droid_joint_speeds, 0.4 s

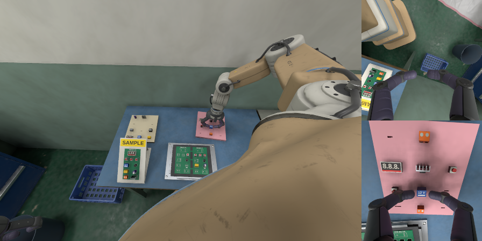R joints 79 65 -123 95 -47 -8 -104, 290 -467 22, 0 0 -100, -75 -66 1, 26, tips 0 -22 130, 0 21 131. L joints 109 43 -118 124 -70 3 60, 320 287 200, 0 0 -100, 31 95 0, 19, tips 0 18 130, 0 -17 130. Torso joints 598. Base. Head -40 53. Camera 74 -49 659, 46 -39 -80, -64 -77 0

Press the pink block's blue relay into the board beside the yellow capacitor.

[-0.06, 0.01, 0.08, -0.01, -0.03, -0.01, -0.02, 0.85, 0.000, 0.018, 0.000, 0.000, -0.012, 0.000, 0.00, 0.00, 0.00, 0.00, 0.00, 0.00, 0.00, 0.85, 0.000, 0.000, 0.000, 0.000, 0.000, 0.000, 0.000, 0.000, 0.000, 0.000, 0.00, 0.00]
